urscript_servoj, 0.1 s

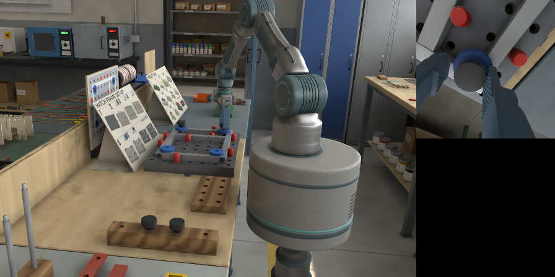R joints 45 49 88 0 43 99, 467 -444 95, 0 0 -100, 58 -82 0, 49. Torso joints 254. Base. Camera -217 1200 598, 40 -86 -31, -90 -43 2
servoj([0.7926, 0.8635, 1.5297, -0.0003, 0.7432, 1.7362])
rq_move(117)
set_torso([0.254])
set_base([0.000, 0.000, 0.0000])

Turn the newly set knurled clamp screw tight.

servoj([0.7925, 0.8531, 1.5263, 0.0002, 0.7586, 1.7356])
set_base([0.000, 0.000, 0.0003])
